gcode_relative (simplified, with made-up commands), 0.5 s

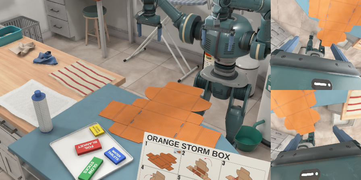R 386 -295 359, 0 0 -100, 0 -100 0, 110. L 468 108 440, 0 0 -100, 0 -100 0, 110. Base. Camera 1747 552 1086, -68 -48 -55, -55 83 -4

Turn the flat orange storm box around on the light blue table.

M100 (base) 20.2 2.0 -1.2
